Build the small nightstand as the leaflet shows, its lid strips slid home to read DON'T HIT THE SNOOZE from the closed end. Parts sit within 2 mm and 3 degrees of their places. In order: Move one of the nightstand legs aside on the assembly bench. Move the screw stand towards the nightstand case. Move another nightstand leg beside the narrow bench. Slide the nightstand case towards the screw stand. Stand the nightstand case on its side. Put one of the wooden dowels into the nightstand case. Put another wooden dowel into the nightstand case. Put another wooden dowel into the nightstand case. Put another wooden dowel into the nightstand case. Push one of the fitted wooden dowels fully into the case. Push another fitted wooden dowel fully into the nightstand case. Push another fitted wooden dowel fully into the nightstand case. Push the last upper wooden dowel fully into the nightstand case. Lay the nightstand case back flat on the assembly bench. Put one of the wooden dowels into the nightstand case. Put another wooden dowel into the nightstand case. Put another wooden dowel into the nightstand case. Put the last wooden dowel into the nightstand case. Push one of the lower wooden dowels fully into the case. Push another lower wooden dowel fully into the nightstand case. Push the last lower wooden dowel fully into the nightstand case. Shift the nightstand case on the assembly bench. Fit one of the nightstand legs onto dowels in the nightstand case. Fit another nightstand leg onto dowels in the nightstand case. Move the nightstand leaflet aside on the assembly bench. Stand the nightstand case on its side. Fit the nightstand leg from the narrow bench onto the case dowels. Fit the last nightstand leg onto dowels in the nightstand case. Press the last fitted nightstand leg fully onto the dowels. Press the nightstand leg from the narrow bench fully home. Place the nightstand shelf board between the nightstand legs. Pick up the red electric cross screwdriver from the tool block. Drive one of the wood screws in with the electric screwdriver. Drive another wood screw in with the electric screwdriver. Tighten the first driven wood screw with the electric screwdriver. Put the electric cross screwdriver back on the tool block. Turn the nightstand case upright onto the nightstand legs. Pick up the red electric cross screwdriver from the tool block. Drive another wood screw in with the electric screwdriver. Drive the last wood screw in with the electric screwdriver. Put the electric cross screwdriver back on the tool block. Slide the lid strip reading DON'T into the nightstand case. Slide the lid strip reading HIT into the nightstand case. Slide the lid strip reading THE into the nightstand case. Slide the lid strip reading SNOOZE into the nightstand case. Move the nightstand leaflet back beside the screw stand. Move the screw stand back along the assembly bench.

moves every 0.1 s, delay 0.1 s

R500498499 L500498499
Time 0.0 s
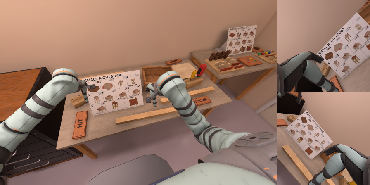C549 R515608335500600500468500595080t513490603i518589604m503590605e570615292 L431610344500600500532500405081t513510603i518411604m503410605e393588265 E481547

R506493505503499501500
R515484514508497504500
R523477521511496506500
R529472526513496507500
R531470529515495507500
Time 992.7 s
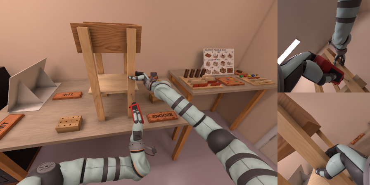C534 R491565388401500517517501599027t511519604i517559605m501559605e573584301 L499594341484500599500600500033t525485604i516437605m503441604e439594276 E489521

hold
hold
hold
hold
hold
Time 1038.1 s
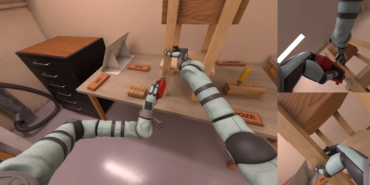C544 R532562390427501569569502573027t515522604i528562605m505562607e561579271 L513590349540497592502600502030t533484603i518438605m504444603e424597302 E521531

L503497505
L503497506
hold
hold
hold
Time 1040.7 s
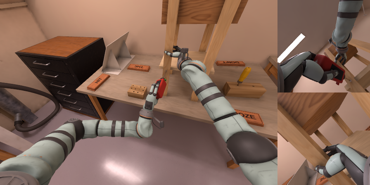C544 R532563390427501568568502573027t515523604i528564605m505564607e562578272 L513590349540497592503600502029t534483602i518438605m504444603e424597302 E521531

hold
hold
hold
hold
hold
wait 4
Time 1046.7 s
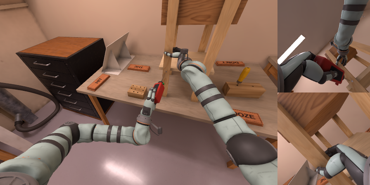C543 R532562389427500568568500573028t512522603i518563605m503562607e561580272 L510590342540497592501600503029t530483603i512439605m502443604e420599300 E521531

Rt504534484i496473491
Ri492476492
hold
Ri497473491 Lt493461483i505527491m501509497
Lt493466487i505523493m501507498
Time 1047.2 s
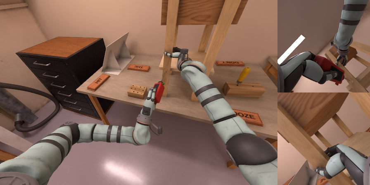C543 R532562389427500568568500573028t512522603i520562605m503562606e561580272 L511590342540497592501600503029t530483603i512439605m502443604e420599300 E521531

Lt492469490i504521494m501506498
Lt492472492i501519495m500505498
Lt492473493i501517496m500504499
Lt494474493i500516496
Rt503534484i497474491 Lt495475494i500515497m500504499
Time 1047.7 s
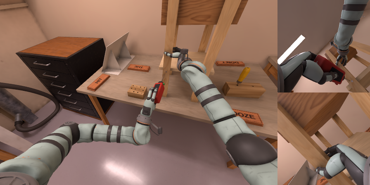C543 R532562389427500568568500573027t512521603i520562605m503562606e561580272 L511590342540497592501600503033t528485604i517438606m502442604e420599300 E521531

Lt497476494
hold
Li500514497m500504499
Lt496477495
hold
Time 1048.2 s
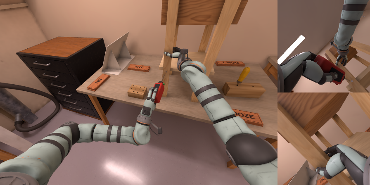C543 R532562389427500568568500573027t512521603i520562605m503562606e561580272 L511590342540497592501600503033t528485604i517437606m502442605e420599300 E521531

hold
R500498498500500500500 Lm501503499
hold
hold
Rt502534485i497475492m500485495
Rt501522493i499484496m500491497
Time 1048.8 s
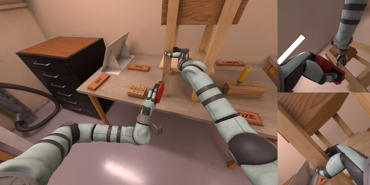C543 R532562389426500567567501574027t511521603i520562605m502562606e562580272 L511590342540497592501600502033t528485604i517437606m503441605e420599300 E521531

Rt500504500i500497500m500498500 L500498499
Rt500499500i500501500m501501500
Rt500499500i499501500m501501500
Rt500499500i500501500m500502500
Rt500498500i500501500m500502500
Rt500492500i499506500m500506499
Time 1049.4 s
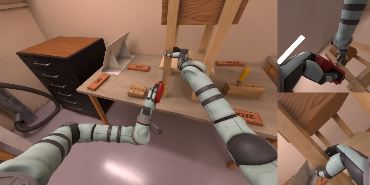C543 R532562389427500568568501573033t512518604i521565606m503564607e562580272 L511590342540497592501600502033t528485604i517437606m503441605e420599300 E521531

Rt501485500i499513500m500510499
Rt501485500i498515499m500510498
Rt501491500i498507499m500506499
Ri498500500
Ri499497500
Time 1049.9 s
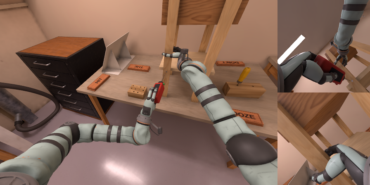C543 R532562389427500568568500573061t513502604i518577605m503575605e561580272 L511590342540497592501600502033t528485604i517437606m503441605e420599300 E521531

Ri500497500
Rt500501500
R501498496
R506498492500502500500 L499498497
R513498487 L499498495
R521498479 L499497494
R527501472501500497500 L499497494
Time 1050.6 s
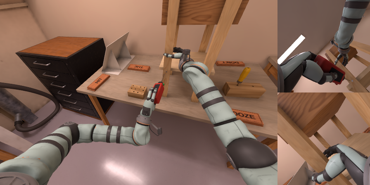C543 R535562387428500570570500572059t513503604i518575605m503575605e563584270 L510591342540497592501600502033t528485604i517437606m503441605e420599300 E521531

R529508466500500491500 L499498494
R528513464500500487500 L499498494
R525516465500500484500e536515474 L498498494
R523519467499501482500e535511473 L498498493
R521520468499501482500 L497498492
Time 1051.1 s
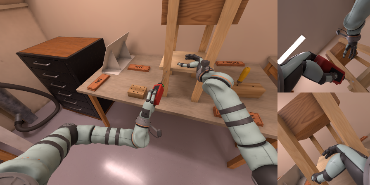C543 R551569368431516571569486571059t513503604i518575605m503575605e583597254 L509591339540498592501600502033t528485604i517437606m503441605e418600299 E521531

R521519468499500482500 L497497491
R522519468499500481500 L496497490
R522519468499501481500 L496498488
R522519468499501482500 L496498486
R522519468499500482500 L495498485
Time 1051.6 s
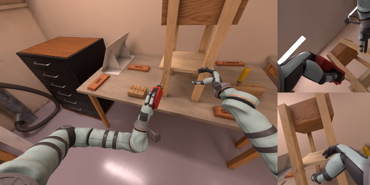C543 R562580353441537572563466570059t513503604i518575605m503575605e595601241 L507591334540498592501600502033t528485604i517437606m503441605e416601297 E521531

R521520468499500482500 L494498485e496501498
R521520468500501482500e522497467 L494498485
R521520469500501482500 L495498486
R521519469499501482500 L495497486
R520519469499501482500 L495498485
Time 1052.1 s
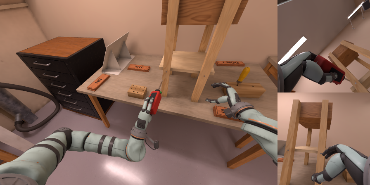C543 R574592336459556572550448569059t513503604i518575605m503575605e607601222 L504590327540498592501600502033t528485604i517437606m503441605e414602295 E521531

R520519469499501482500 L494498485
R520520469499501482500 L494498487
R521520469499501482500 L495498488
R521520469499501482500 L496499489
R520520469499501482500 L496498489
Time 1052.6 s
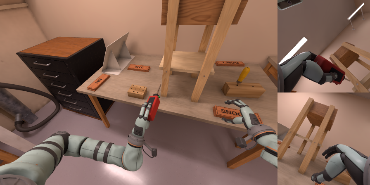C543 R586604319482567571531435569059t513503604i518575605m503575605e612599203 L502590320540498592501600502033t528485604i517437606m503441605e411603293 E521531

R520520469499501482500 L497498490
R518519472499501483500e499497471 L497498492e500499500
R515515477499501486500 L497498493
R511510483500501491500 L497498495
R505504492500501496500
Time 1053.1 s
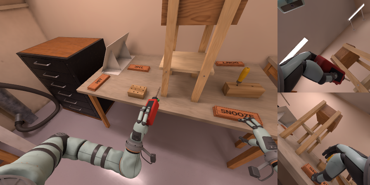C543 R597615304505571570510430570059t513503604i518575605m503575605e612597186 L500590315540497592501600503033t528485604i517437606m503441605e410604292 E521531

hold
hold
R499499499
B501499499
B504496496
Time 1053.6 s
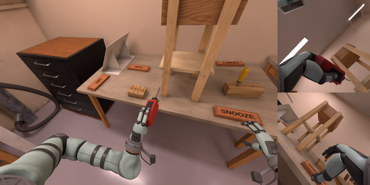C543 R599617302508571570508430570059t513503604i518575605m503575605e611598183 L500591315540497592501600503033t528485604i517437606m503441605e410604291 E521531

B510490491
B517483486
B522477480
L504499500 B527472475
B532467471
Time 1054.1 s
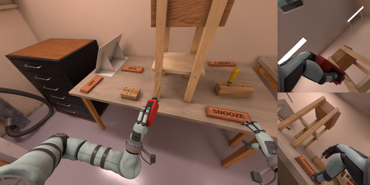C543 R600617302508571570508430571059t513503604i518575605m503575605e612598184 L500591315540497592501600502033t528485604i517437606m503441605e411604292 E521531

B536462467
B540457464
B543454461
B545452459
B546450457
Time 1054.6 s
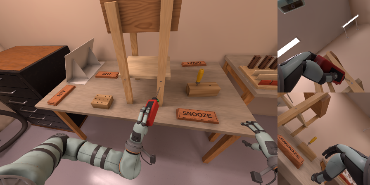C543 R599617302508571570508430571059t513503604i518575605m503575605e612598183 L500591315540497592501600502033t528485604i517437606m503441605e411604291 E521531

B547449456
B547449456
B547450457
B545451458
B543453460
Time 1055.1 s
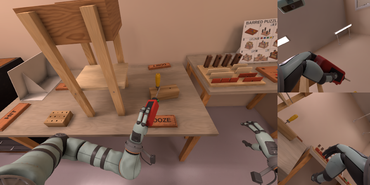C543 R599617302508571570508430571059t513503604i518575605m503575605e611598183 L500591315540497592501600502033t528485604i517437606m503441605e410604291 E521531

B541457463
B537461466
B533465469
B529469473
B524475478
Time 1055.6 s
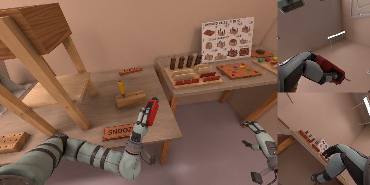C543 R599617302508571570508430571059t513503604i518575605m503575605e610598182 L500591315540498592500600502033t528485604i517437606m503441605e409604291 E521531

R498497499 B518481484
B513487489
B507493494
hold
hold
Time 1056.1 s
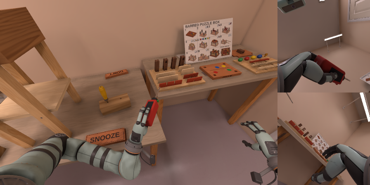C543 R598617302508571570508430570059t513503604i518575605m503575605e610598183 L499591315540498592500600503033t528485604i517437606m503441605e409604291 E521531

hold
hold
hold
hold
hold
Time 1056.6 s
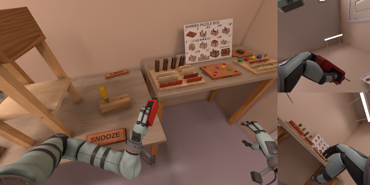C543 R599617302508571570508430570059t513503604i518575605m503575605e611598183 L500591315540497592501600503033t528485604i517437606m503441605e410604291 E521531

hold
L500490510500496503500
L502481522499491507500
L503475529498487509500
L502473531498486510500e511488517
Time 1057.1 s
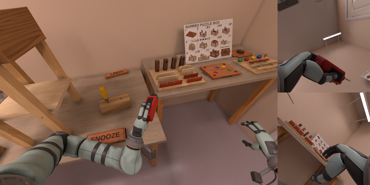C543 R599616302508571570508430570059t513503604i518575605m503575605e611598183 L500587320534500594495600502033t528485604i517437606m503441605e411603294 E521531

L501473531497486510500e512487518
L499473531496485510500e512488516
L498474531495485510500e513489514
L497475530495486510500e513489514
L496477529494486510500e513489513
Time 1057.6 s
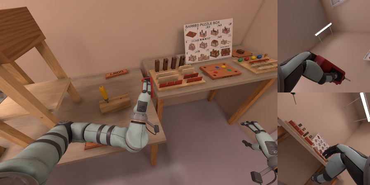C543 R599617302508571570508430570059t513503604i518575605m503575605e611598183 L500575338506511599477597491033t528485604i517437606m503441605e417596302 E521531

L494478529493486510500e514489512
L493478528493486510500e514488512
L492480528492486510500e514489511
L491480527491487509500e514488511
L490481526490488509500
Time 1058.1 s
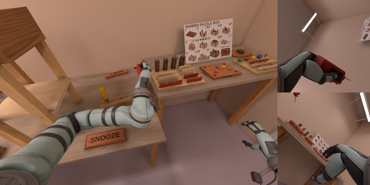C543 R599617302508571570508430570059t513503604i518575605m503575605e611598183 L496563356475524594463587468033t528485604i517437606m503441605e426589309 E521531

L489483525489488508500
L488483525489488508500
L486484524488489508500
L485485523486490507500
L485486522485491506500e511483509
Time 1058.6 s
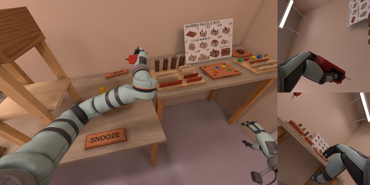C543 R599616302508571570508430570059t513503604i518575605m503575605e611598183 L490557369453536581461573445033t528485604i517437606m503441605e432584313 E521531

L484487521485492506500
L483488520485494506500
L483490519484495505500
L482491517483495504500
L482492515483497504500
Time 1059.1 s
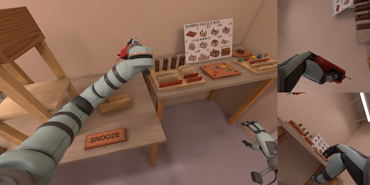C543 R599616302508571570508430570059t513503604i518575605m503575605e611598183 L481552380438551560463549421033t528485604i517437606m503441605e437576317 E521531

L482493513483498503500
L482494512482499502500
L483496511482501501500
L483496509483503500500t496479495i499515496m500505498e500482504
L483497507483504499500
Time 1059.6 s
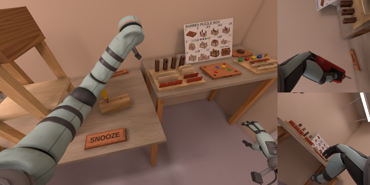C543 R599616302508571570508430570059t513503604i518575605m503575605e611598183 L470551388434566537463514408033t528485604i517437606m503441605e441566319 E521531

L483498506483505498500
L484499504484506497500
L485500502484507497500i501514497
L486501500484508496500
L487502499485509495500
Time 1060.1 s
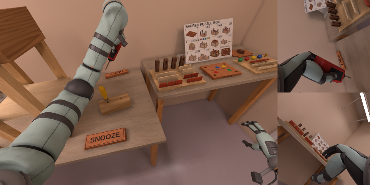C543 R599616302508571570508430570059t513503604i518575605m503575605e611598183 L463552391439576522454489412033t528485604i515437605m502441604e441560320 E521531

L488503498487510495500
L489503496488510494500
L490503494488511493500
L491504493489512493500
L493505492490512492500
